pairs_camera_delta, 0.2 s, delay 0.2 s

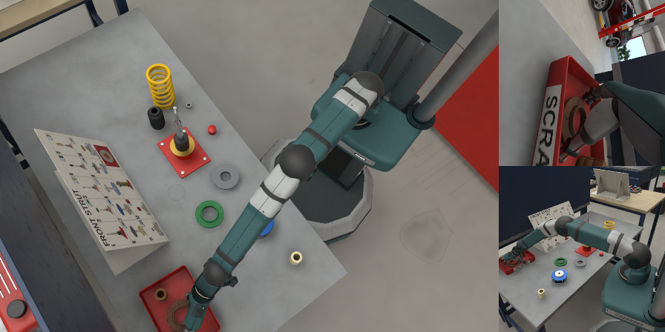R -192 444 1272, -51 27 81, -13 91 -39, 96, tips 15 -12 123, 21 107 124, 4 106 126. Base. Camera 1372, 6 -39 -92

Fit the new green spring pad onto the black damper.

position x=+5 y=-29 z=-43 rotation rx=-1.8 ry=+2.1 rz=+1.9 thumb thumb_x=+0 thumb_y=+0 thumb_z=+0 index index_x=+0 index_y=-2 index_z=+1 middle middle_x=+0 middle_y=+0 middle_z=+0 | base forward=+0 left=+0 turn_left=+0.0
